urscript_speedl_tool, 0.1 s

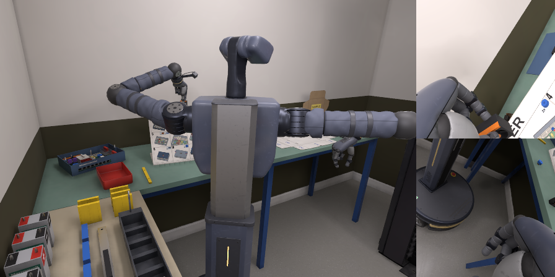R 635 457 1035, 12 99 1, -99 12 -2, 18, tips 15 24 124, 15 70 125, 7 44 73, -10 40 66, -21 39 60. L -138 218 1391, 2 99 17, -13 17 -98, 7, tips 15 -32 124, 15 -62 125, 7 -45 62, -10 -43 56, -22 -42 51. Base. Camera 547, 0 31 95, 100 -1 0

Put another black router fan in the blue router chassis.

speedl(in_tool([0.000, 0.000, 0.000, 0.00, 0.00, 0.00]), a=5) # right
rq_move(206) # right
set_thumb([0.000, 0.000, 0.000]) # right
set_index([0.000, 0.000, 0.000]) # right
set_middle([0.000, 0.000, 0.000]) # right
set_ring([0.000, 0.000, 0.000]) # right
set_little([0.000, 0.000, 0.000]) # right
speedl(in_tool([-0.271, 0.083, -0.010, 0.09, -0.11, -0.47]), a=5) # left
rq_move(255) # left
set_thumb([0.000, 0.000, 0.000]) # left
set_index([0.000, 0.000, 0.000]) # left
set_middle([0.000, 0.000, 0.000]) # left
set_ring([0.000, 0.000, 0.000]) # left
set_little([0.000, 0.000, 0.000]) # left
set_base([0.000, 0.000, 0.00])
